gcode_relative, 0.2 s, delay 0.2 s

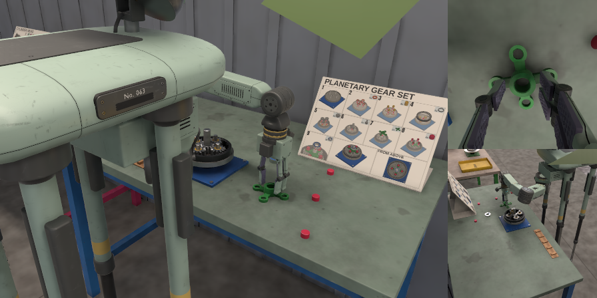R 507 -127 39, 0 0 -100, -10 -100 0, 51. Base. Camera -328 -575 600, 72 54 -44, 60 -80 1

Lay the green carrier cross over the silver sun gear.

G91 G1 X-0.1 Y-0.2 Z-0.4 A0.0 B0.0 C0.0 S26.8
